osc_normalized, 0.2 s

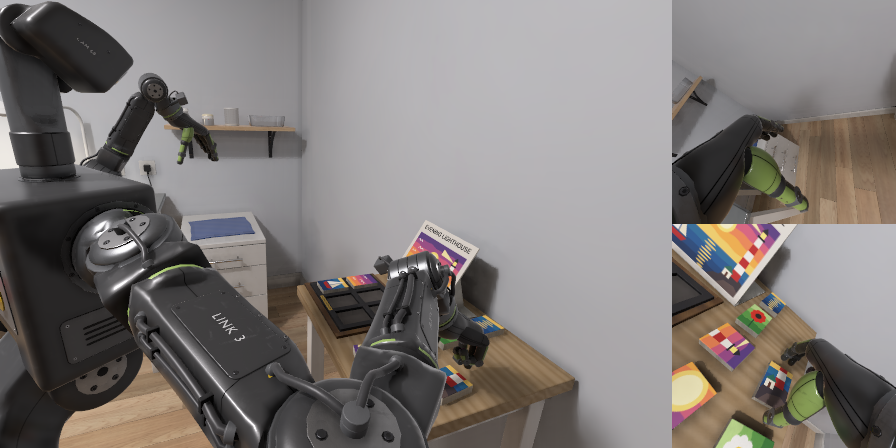R 376 -486 43, 0 2 -100, 89 -45 -1, 80, tips 15 0 125, 24 94 126, 7 94 125, -10 40 66, -21 39 59. L 475 348 306, 0 0 -100, -100 0 0, 96, tips 15 12 123, 21 -106 124, 4 -106 125, -13 -107 122, -28 -104 102. Base. Camera -131 -610 447, 78 55 -30, 59 -81 3

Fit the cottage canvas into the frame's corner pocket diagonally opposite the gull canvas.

[0.009, -0.014, -0.018, -0.012, -0.007, -0.001, -0.66, 0.000, 0.000, 0.000, 0.000, 0.000, 0.000, 0.000, 0.000, 0.000, 0.000, 0.000, 0.000, 0.000, 0.000, 0.000, 0.000, 0.000, 0.000, 0.000, 0.000, 0.000, -1.00, 0.000, 0.000, 0.000, 0.000, 0.000, 0.000, 0.000, 0.000, 0.000, 0.000, 0.000, 0.000, 0.000, 0.000, 0.000, 0.000, 0.000, 0.000]
